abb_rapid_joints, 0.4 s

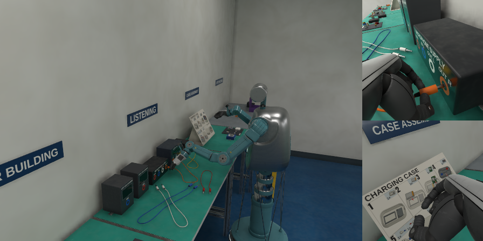R joints 12 48 11 131 25 -75 102, 521 -382 1086, 73 42 -55, 50 -87 0, 7, tips 18 31 106, 18 63 108, 6 44 74. L joints 42 12 -20 70 -24 -83 116, 641 343 855, 54 2 -84, 4 -100 0, 2, tips 17 -34 106, 18 -57 108, 7 -45 63. Torso joints 315. Base. Camera -96 1973 1710, 36 -89 -26, -93 -38 1
T_ROB_R: MoveAbsJ [12.4,48.4,10.6,130.9,25.5,-74.6,102.0], vmax, fine, tool0;
T_ROB_R: g_MoveTo 7.3;
T_ROB_R: Set_thumb [17.9,30.9,106.0];
T_ROB_R: Set_index [18.1,62.9,107.5];
T_ROB_R: Set_middle [6.2,43.5,74.3];
T_ROB_L: MoveAbsJ [41.9,11.6,-19.6,70.1,-24.1,-83.4,116.0], vmax, fine, tool0;
T_ROB_L: g_MoveTo 1.8;
T_ROB_L: Set_thumb [17.3,-34.1,106.1];
T_ROB_L: Set_index [18.4,-56.8,108.2];
T_ROB_L: Set_middle [6.7,-45.2,63.1];
Set_torso [314.6];
Set_base [0.0,0.0,0.0];

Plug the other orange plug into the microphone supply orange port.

T_ROB_R: MoveAbsJ [12.8,48.3,10.2,130.5,25.4,-74.6,102.0], vmax, fine, tool0;
T_ROB_R: g_MoveTo 7.7;
T_ROB_R: Set_thumb [18.2,30.5,106.6];
T_ROB_R: Set_index [18.0,63.0,107.6];
T_ROB_R: Set_middle [5.4,43.8,74.1];
T_ROB_L: MoveAbsJ [47.1,9.8,-19.8,60.6,-24.5,-79.4,117.1], vmax, fine, tool0;
T_ROB_L: g_MoveTo 0.0;
T_ROB_L: Set_thumb [20.2,-55.4,93.8];
T_ROB_L: Set_index [22.4,-37.8,94.9];
T_ROB_L: Set_middle [6.8,-44.7,62.8];
